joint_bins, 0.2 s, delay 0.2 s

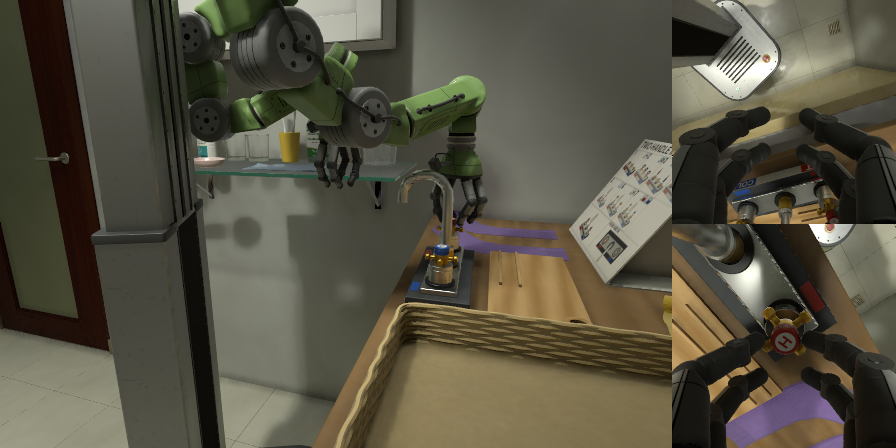R joints -34 20 26 57 133 129 47, 499 88 116, 0 0 -100, -52 86 0, 31, tips 18 -23 147, 18 24 147, -18 23 147, -18 -23 147. L joints -10 -60 56 122 73 -163 -52, 244 171 191, 0 0 -100, 70 71 0, 24, tips 18 20 147, 18 -20 147, -18 -20 147, -18 20 147. Torso joints 840. Base. Camera 155 -793 345, 8 96 -26, 100 -9 -1

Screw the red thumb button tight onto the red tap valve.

125 121 140 122 128 128 47 62 128 128 128 128 128 128 128 128 128 128 128 128 128 128 128 128 128 128 128 49 128 128 128 128 128 128 128 128 128 128 128 128 128 128 128 128
